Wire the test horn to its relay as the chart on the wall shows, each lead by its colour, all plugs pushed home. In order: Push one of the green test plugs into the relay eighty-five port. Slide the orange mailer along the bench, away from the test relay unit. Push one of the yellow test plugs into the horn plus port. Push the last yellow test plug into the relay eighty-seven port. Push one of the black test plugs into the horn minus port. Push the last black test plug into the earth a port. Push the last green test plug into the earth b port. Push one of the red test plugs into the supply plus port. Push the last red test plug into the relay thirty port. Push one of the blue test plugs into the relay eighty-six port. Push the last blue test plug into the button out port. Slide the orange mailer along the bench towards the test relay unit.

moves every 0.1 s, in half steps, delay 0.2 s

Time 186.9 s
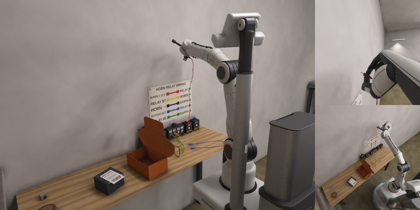C515 R557526658486561578569450552000t526553654i526578656m509564589r486562579l469559572e581532495

R500498498t502522486i505480487m500500498r499501498l500501499
Rt501518489i503483490m500501497r499501497l500501498
R500498498t501514492i503487493l500501498
R499498496t500512493i501489494m500501500r500500499l501500500
Rm500499502r500500501
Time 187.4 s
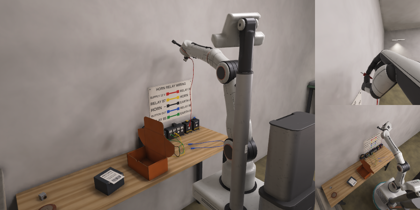C515 R557526658486561578569450552000t526553654i527578656m509565587r485562578l468560571e581532495

R501498496
hold
hold
Rm500500501r500499501l501499501
hold
